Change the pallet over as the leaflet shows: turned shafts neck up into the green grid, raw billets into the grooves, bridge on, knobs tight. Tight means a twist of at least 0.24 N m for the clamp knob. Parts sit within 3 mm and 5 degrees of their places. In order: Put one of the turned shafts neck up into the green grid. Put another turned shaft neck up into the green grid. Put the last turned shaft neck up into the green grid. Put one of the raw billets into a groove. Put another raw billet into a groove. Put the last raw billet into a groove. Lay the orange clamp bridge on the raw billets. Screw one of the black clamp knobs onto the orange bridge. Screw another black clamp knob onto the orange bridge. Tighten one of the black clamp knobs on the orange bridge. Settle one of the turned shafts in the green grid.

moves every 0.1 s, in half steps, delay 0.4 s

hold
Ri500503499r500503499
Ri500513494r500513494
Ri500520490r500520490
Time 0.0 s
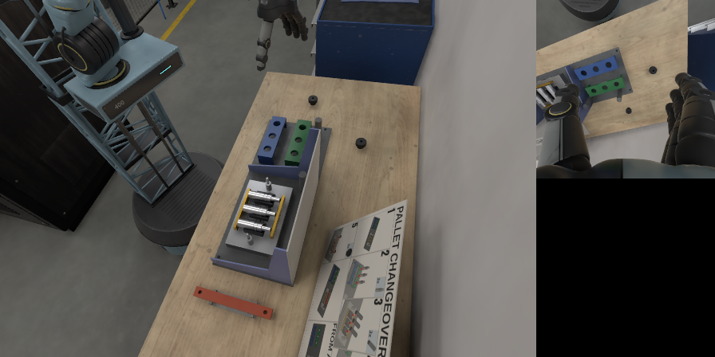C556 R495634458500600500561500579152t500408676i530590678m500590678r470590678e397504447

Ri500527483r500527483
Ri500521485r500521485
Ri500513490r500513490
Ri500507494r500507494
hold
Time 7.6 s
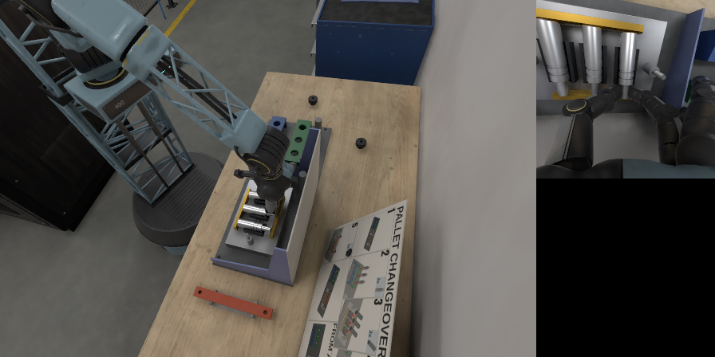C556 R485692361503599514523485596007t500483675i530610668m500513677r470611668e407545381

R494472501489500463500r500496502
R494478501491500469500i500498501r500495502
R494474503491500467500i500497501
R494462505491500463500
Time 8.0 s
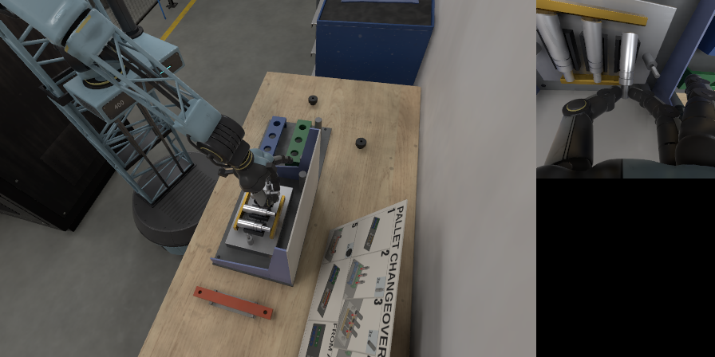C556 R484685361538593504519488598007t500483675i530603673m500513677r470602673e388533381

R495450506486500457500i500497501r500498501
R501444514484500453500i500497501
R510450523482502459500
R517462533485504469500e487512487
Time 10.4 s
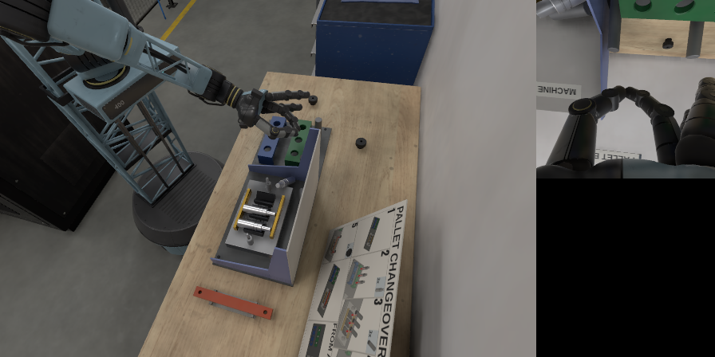C556 R501664403585541466536503593000t500489676i530617664m500507678r470618662e395545374

R487502467508474527500t500492501
R487502465509470529500r500503497e435456518
R487504465511468531500e445468513
R489504463511468531500m500500499
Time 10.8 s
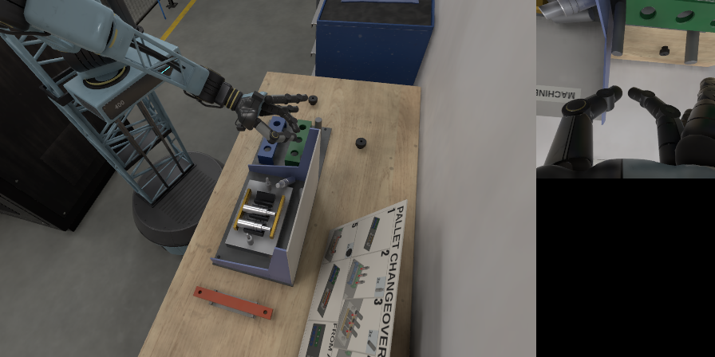C556 R500665399583549473528504596014t500480675i530622659m500517678r470620661e389540375

R489504463509466531500
R489506461507464532500t500501500
R488506459505464532500m500499500
R490506459503462536500
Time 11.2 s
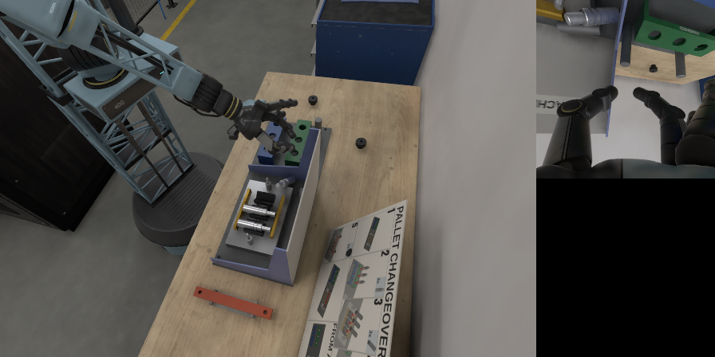C556 R497667393574567494507502600025t500475676i530624657m500523679r470624657e377531379

R490508459503460538500
R490510457501460540500
R488512455500458544500e577522509
R490514459496458547500
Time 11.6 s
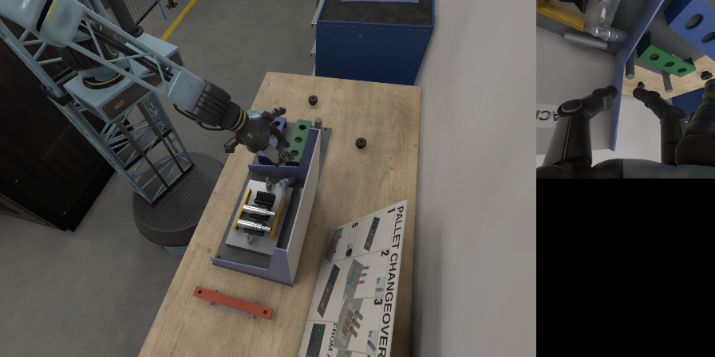C556 R494668385556582513481497598024t500475676i530624657m500522678r470625657e374528380

R493518464494460545500
R493524468493466541500
R494536478495474533500
R497544490496482522500
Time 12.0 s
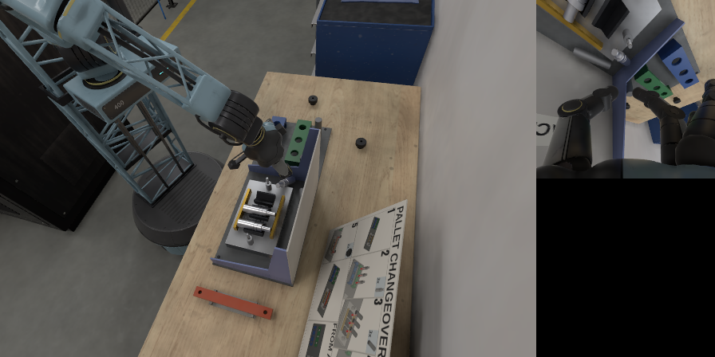C556 R491671376524593526454487588023t500476676i530624657m500522678r470625657e385532381

R498540496497490512500
R498528500499496506500
R498514502
hold
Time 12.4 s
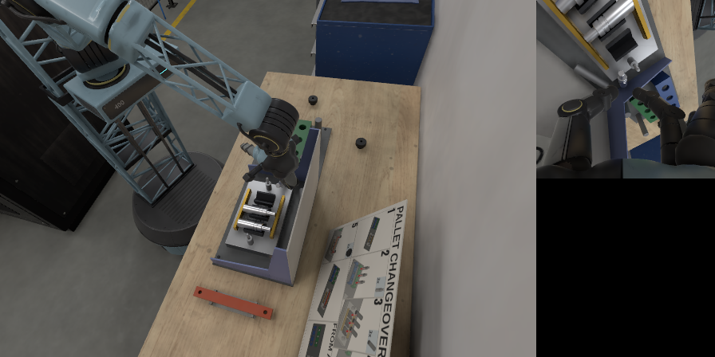C556 R488677370494597525440477577023t500476676i530624657m500522678r470625657e402541381

hold
hold
hold
R500510502
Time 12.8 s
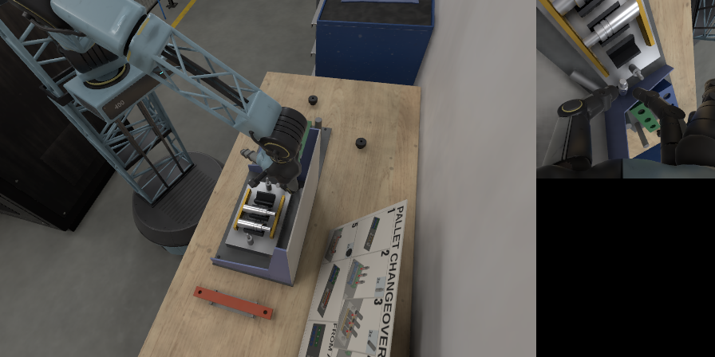C556 R488682370489596524439474575023t500476676i530624657m500522678r470625657e407545380

R500522504498498502500
R501532506
R501534506
R498530504500498500500
R498524502
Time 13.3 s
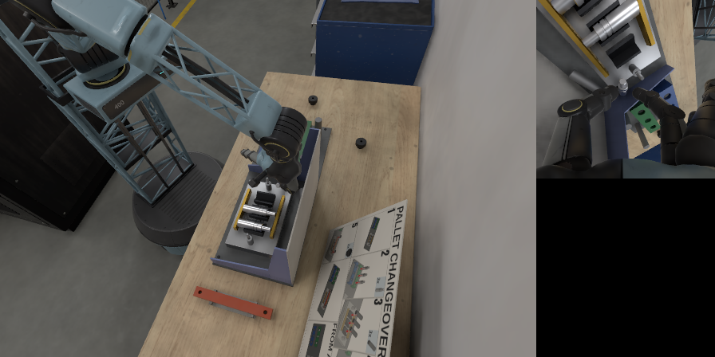C556 R488683370489596524439474575023t500476676i530624657m500522678r470625657e407546380

R500518502
R498514502
hold
hold
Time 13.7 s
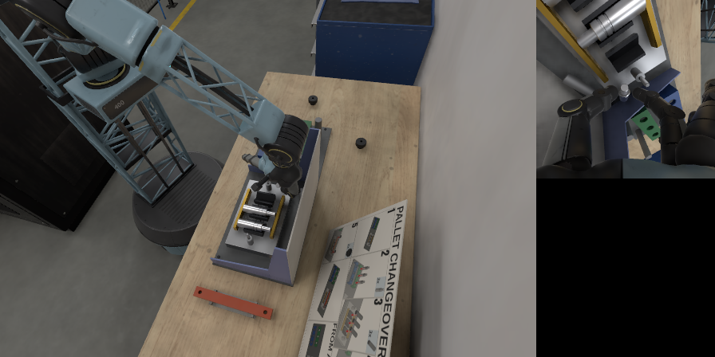C556 R488690371488596523438474574023t500476676i530624657m500522678r470625657e410549379

hold
R500502500t500501500m500499500
Rt500504500m500495500
Rt500504500
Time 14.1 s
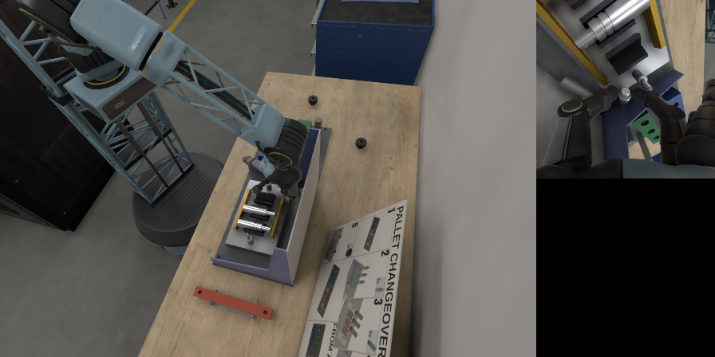C556 R488692372488596523438474574023t500476676i530624657m500522678r470625657e411551379

Rt500504500m500495500
Rt500504500m500495500
Rt500504500m500495500
Rt500499500m500499500
Rt500508497i500497503m500487494r500497503
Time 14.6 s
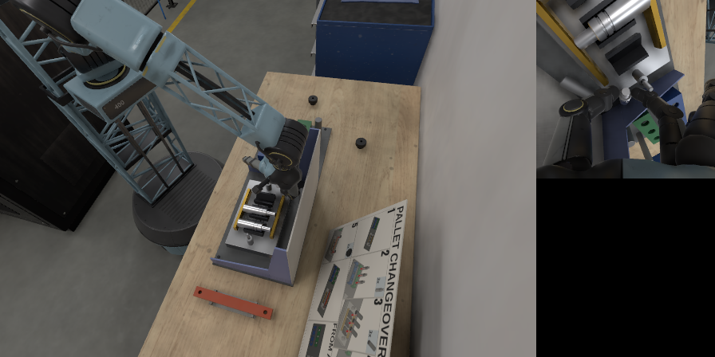C556 R488692372488596523438474574017t500478676i530624657m500518678r470625657e411551379

Rt500516493i500494505m500474487r500493506
Rt500523489i500493506m500466481r500493506
Ri500492506r500492506
Ri500492506r500492506
Ri500492506r500492506
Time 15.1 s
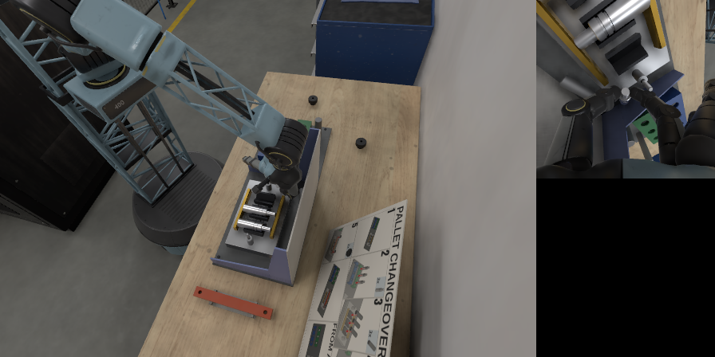C556 R488692372488596523438474574011t500481676i530624657m500515678r470624657e411551379

Ri500492505r500492505
R500496500i500492505r500492505
R498484498i500492505r500492505
R497468494498500500500i500492505r500492504
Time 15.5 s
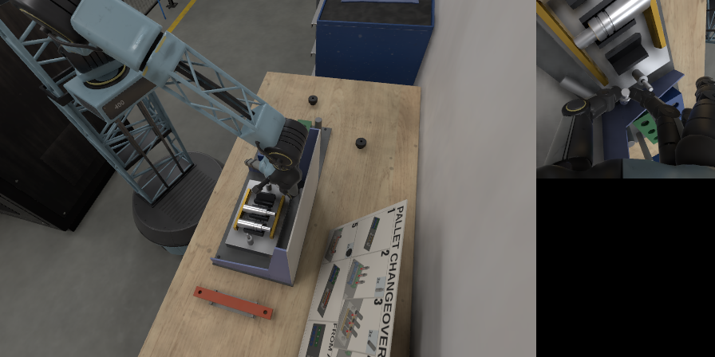C556 R488692372488596523438474574008t500482675i530614665m500514677r470615665e411551379

R495442490496498500500i500492504
R493424493496496498500
R492422503492492497500r500495502
R493434515488488495500i500497501
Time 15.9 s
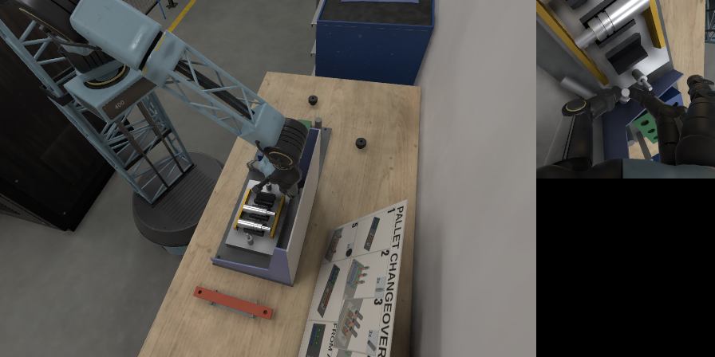C556 R488691371488596523438474574008t500482675i530605671m500514677r470605672e410550379

R497452534482482496500
R496464549476478496500
R500470566467470495500
R505470578462464497500
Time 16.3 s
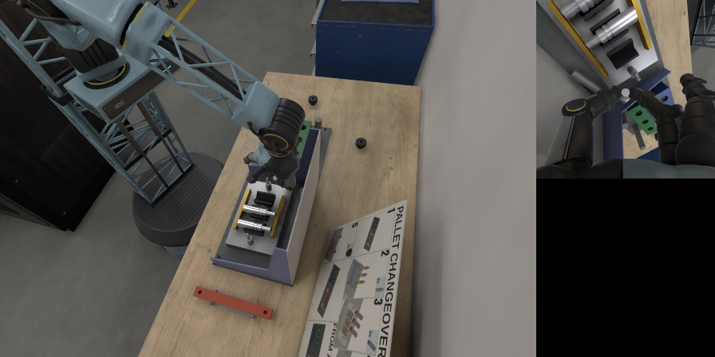C556 R486677370489598519435478573008t500482675i530597675m500514677r470598675e405541384

R515472585458460502500e522454596
R529476582457458508500e530480566
R542482571459458512500e546504546
R549490560463464515500e562516547
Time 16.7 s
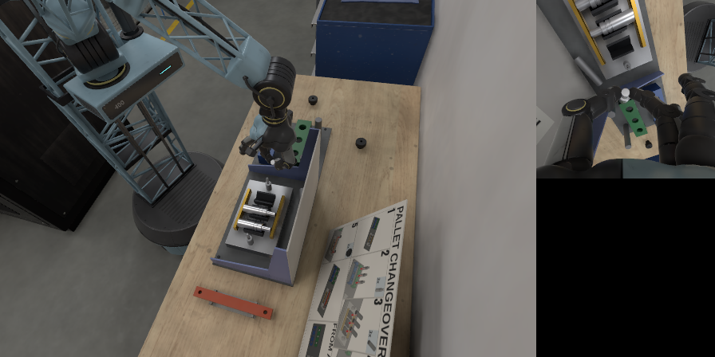C556 R486669379491600500423493564008t500482675i530594676m500514677r470595676e404527398

R546502548471472515500e564524545
R537512535477478512500e559528535
R524530522485486509500
R517542513491492507500
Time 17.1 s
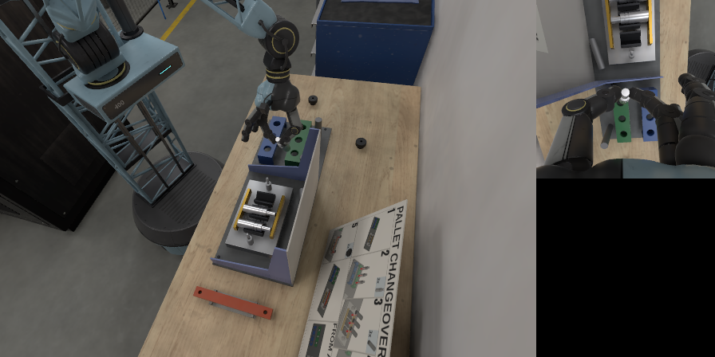C556 R491664395493594468408506538008t500482675i530594676m500514677r470595676e410522414

R509542507494494503500
R502530504
R498514500
hold
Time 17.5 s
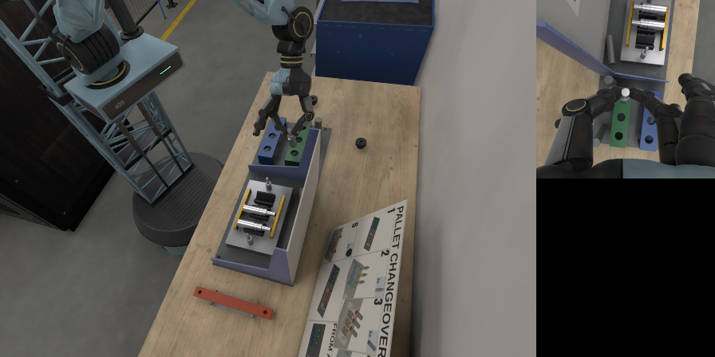C556 R499666403491587451402502521008t500482675i530594676m500514677r470595676e422527421

hold
hold
hold
R500500500
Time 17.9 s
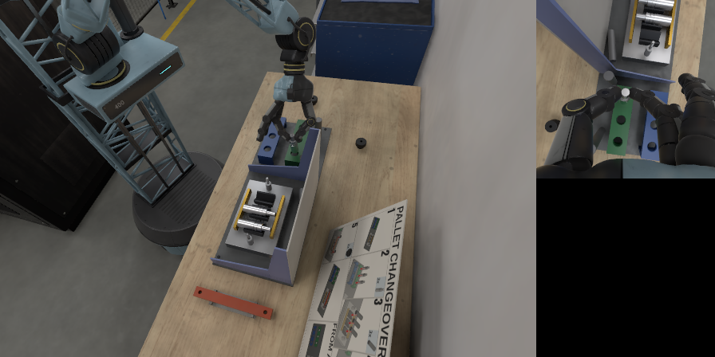C556 R500673404491585449402501518008t500482675i530594676m500514677r470595676e427531421

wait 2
R500506498504498502500
R500512498506498503500
R500512496
R500508496
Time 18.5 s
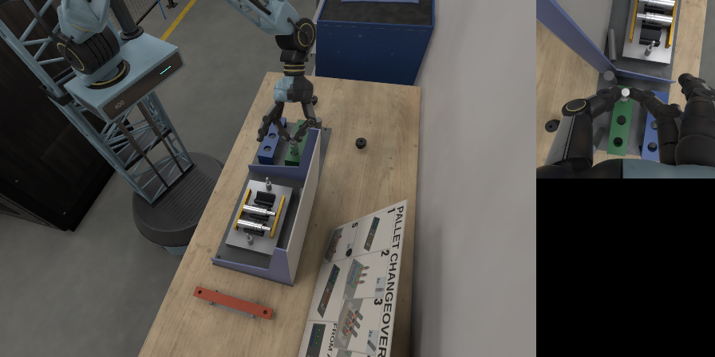C556 R501673404491585449402501518008t500482675i530594676m500514677r470595676e427531421

R498504496
R497504492
R497504492498498500500
R500504496496498500500
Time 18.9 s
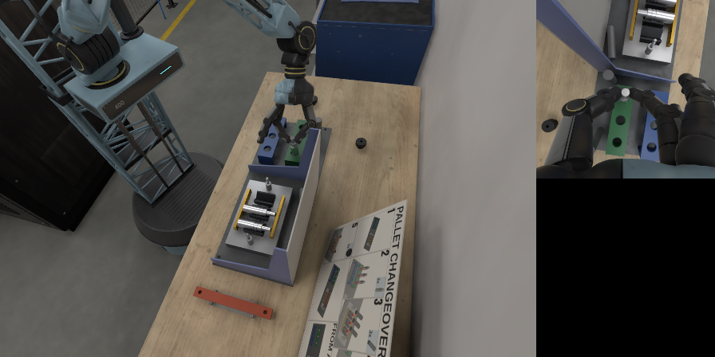C556 R501675403490587451402499518008t500482675i530594676m500514677r470595676e428532419

R501504508490500503500
R503504516482500504500
R506506524478500504500
R504506524476500504500
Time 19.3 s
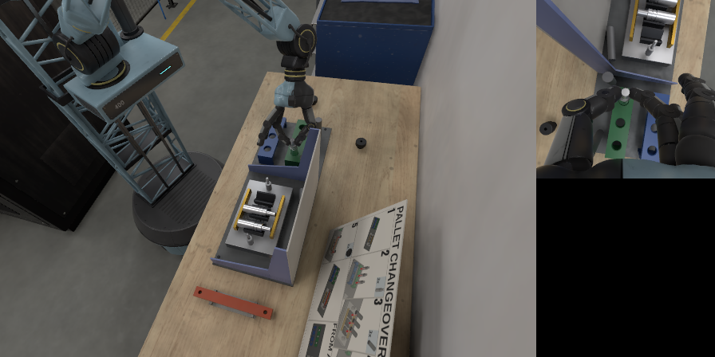C556 R500676402491586451401499517008t500482675i530594676m500514677r470595676e428533419

R502510520478500504500
R503510516480500504500
R503504512
hold
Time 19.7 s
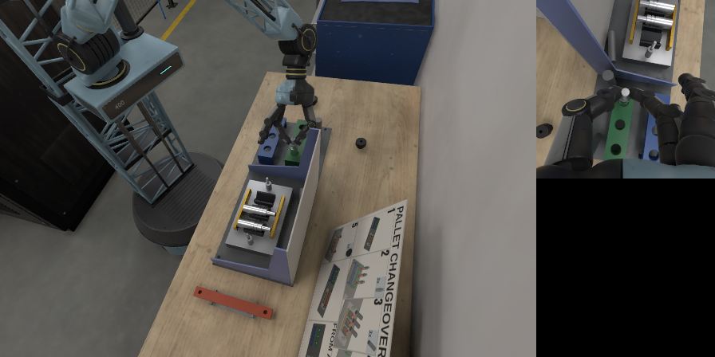C556 R501677404489581442401499517008t500482675i530594676m500514677r470595676e433535425

hold
hold
R500512500
R498522500
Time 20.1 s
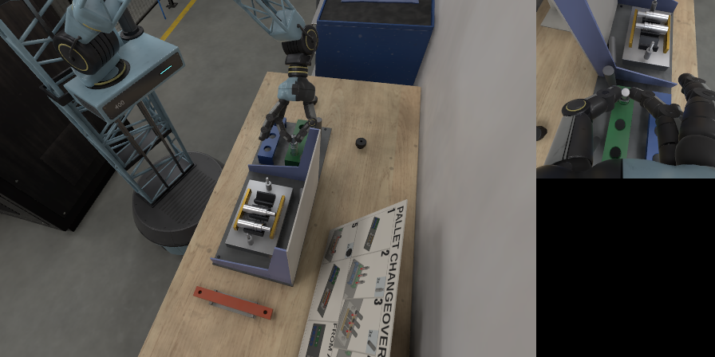C556 R502679408487572432402499517008t500482675i530594676m500514677r470595676e440539432

R500528500
R500528500
R500524500
R500520500
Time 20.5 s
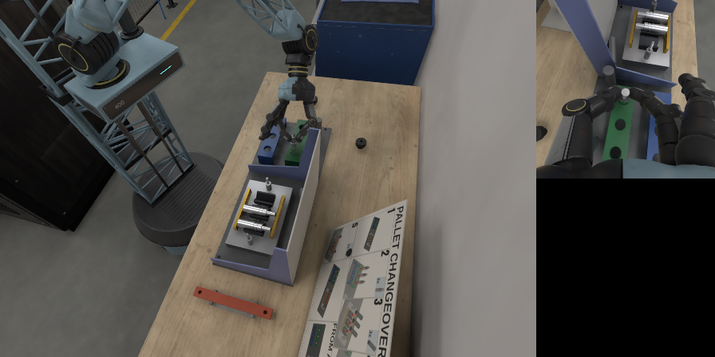C556 R501679408487572432402499517008t500482675i530594676m500514677r470595676e440540432

R500512500
R498508500
hold
hold
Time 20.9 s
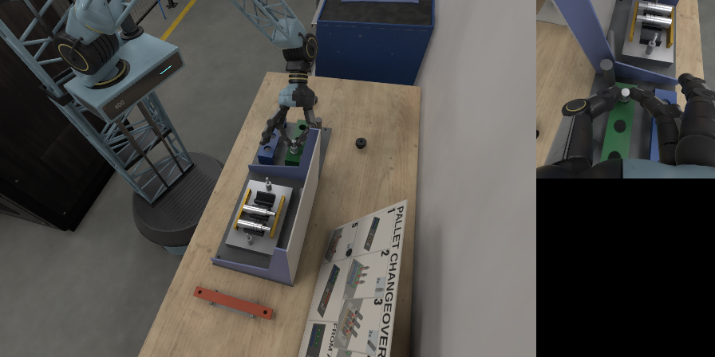C556 R501685408487572432402499517008t500482675i530594676m500514677r470595676e443544432

R500500500
hold
Rt500517493m500475488
Rt500506498m500491497
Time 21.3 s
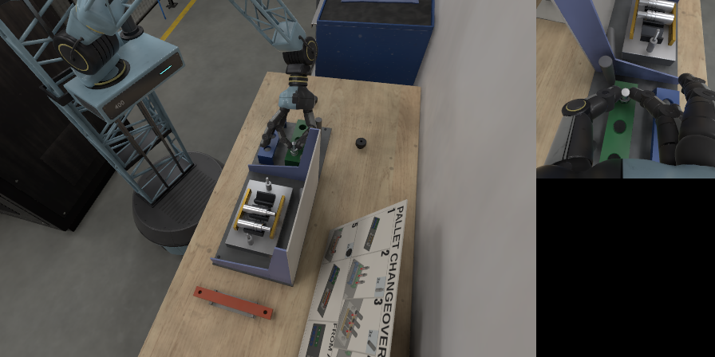C556 R501687408487572432402499517008t500482675i530594676m500514677r470595676e444545432

R500502500t500499500m500500501
Rm500501500
hold
Rt500499500m500500499
R498498500t500497500m500502499
R498484504t500493500i500510495m500507500r500510495
R499468506500504496500t500493500i500519489m500507500r500519489
R494450503503510490500t500496500i500520488r500520488e469464493
R487442491506518481500i500518488r500518488
